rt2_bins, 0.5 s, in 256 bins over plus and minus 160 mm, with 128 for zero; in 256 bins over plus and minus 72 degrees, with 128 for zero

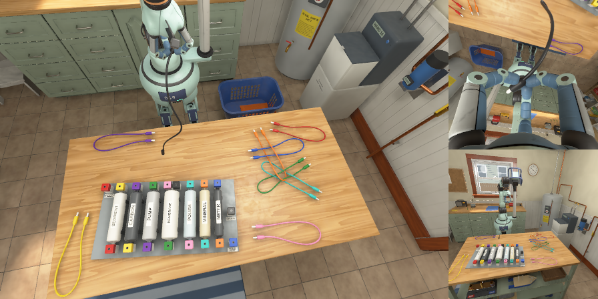R 372 56 516, -13 3 -99, -30 -95 1, 9, tips 0 -15 133, 8 7 131, -5 10 130. Base. Camera 894 81 937, -42 13 -90, 20 98 4

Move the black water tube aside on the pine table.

0 114 208 111 129 129 168 255 128 128 128 128 128 128 128 128 128 128 128 128
